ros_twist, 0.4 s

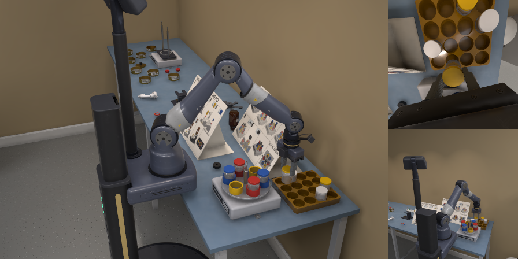R 518 -198 126, 0 1 -100, 17 -99 -1, 45. Base. Camera -284 -1394 1111, 28 83 -49, 94 -33 -2

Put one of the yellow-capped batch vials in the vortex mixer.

twist: {linear: {x: -0.153, y: -0.068, z: 0.199}, angular: {x: 0.00, y: 0.00, z: 0.00}}
gripper: {position: 0.036}
cmd_vel: {linear: {x: 0.000, y: 0.000}, angular: {z: 0.000}}
